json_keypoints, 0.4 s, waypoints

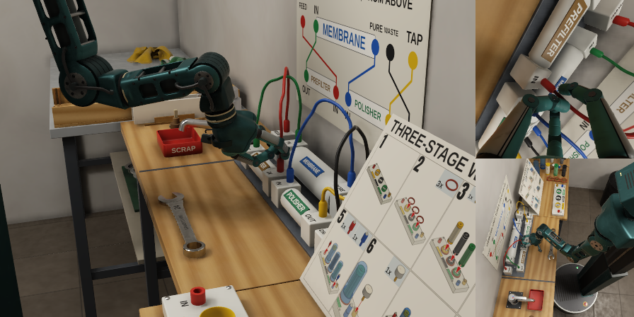R 462 -251 91, 81 -3 -58, 58 -5 81, 16, tips 0 17 130, 14 8 152, -14 8 152. Base. Camera -184 -1300 538, 44 83 -34, 88 -48 -3
{"arm": {"points": [364.6, -247.5, 160.4, 451.5, -249.7, 75.8, 472.6, -251.6, 105.3], "thumb": [0.0, 16.9, 130.4], "index": [14.0, 8.1, 152.0], "middle": [-14.2, 8.2, 151.9]}, "base": [0.0, 0.0, 0.000]}

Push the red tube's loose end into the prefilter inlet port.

{"arm": {"points": [342.9, -247.3, 176.1, 429.9, -249.6, 91.5, 450.8, -251.5, 120.8], "thumb": [0.0, 16.9, 130.1], "index": [14.1, 8.0, 151.7], "middle": [-14.1, 8.2, 152.9]}}
